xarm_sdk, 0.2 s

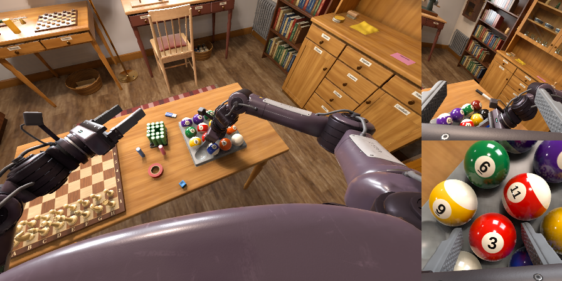R 527 -63 38, 20 32 -93, 86 -51 1, 72. L 437 158 355, 74 -67 -7, -60 -70 39, 110. Camera 122 -10 670, 52 -9 -85, -16 -99 0
right.set_servo_cartesian([527.4, -63.3, 38.2, 179.5, -22.2, 59.2])
right.set_gripper_position(555)
left.set_servo_cartesian([437.5, 158.3, 354.8, 100.3, -66.6, 38.5])
left.set_gripper_position(850)

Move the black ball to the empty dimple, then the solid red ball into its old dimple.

right.set_servo_cartesian([527.1, -64.6, 45.4, 179.5, -22.2, 59.2])
left.set_servo_cartesian([437.5, 158.1, 354.9, 100.2, -66.6, 38.5])
